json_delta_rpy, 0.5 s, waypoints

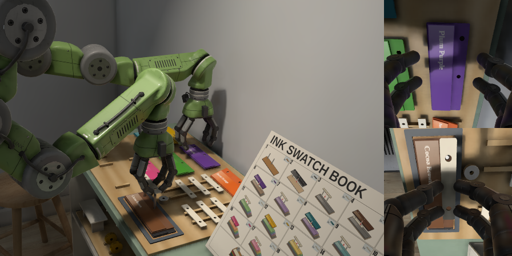R 386 -108 817, 0 0 -100, 100 1 0, 10, tips 18 -12 145, 18 14 145, -18 14 145, -18 -13 145. L 639 127 795, 0 0 -100, 100 1 0, 69, tips 18 43 147, 18 -42 146, -18 -43 146, -18 43 146. Base. Camera -11 -979 1368, 46 80 -38, 88 -48 5

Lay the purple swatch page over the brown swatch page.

{"right": {"position": {"x": -1.0, "y": 0.5, "z": -8.1}, "rotation": {"roll": 0.0, "pitch": 0.0, "yaw": 0.7}, "grip": 0.00, "thumb": {"thumb_x": 0.0, "thumb_y": 24.0, "thumb_z": -13.1}, "index": {"index_x": 0.0, "index_y": -36.0, "index_z": -22.0}, "middle": {"middle_x": 0.0, "middle_y": -33.9, "middle_z": -19.8}, "ring": {"ring_x": 0.0, "ring_y": 33.6, "ring_z": -19.8}}, "left": {"position": {"x": 0.0, "y": 0.1, "z": 0.0}, "thumb": {"thumb_x": 0.0, "thumb_y": 0.2, "thumb_z": 0.0}, "index": {"index_x": 0.0, "index_y": -0.1, "index_z": 0.0}, "middle": {"middle_x": 0.0, "middle_y": -0.6, "middle_z": 0.0}, "ring": {"ring_x": 0.0, "ring_y": 0.0, "ring_z": 0.1}}, "base": {"forward": 0.1, "left": -0.1, "turn_left": 0.0}}
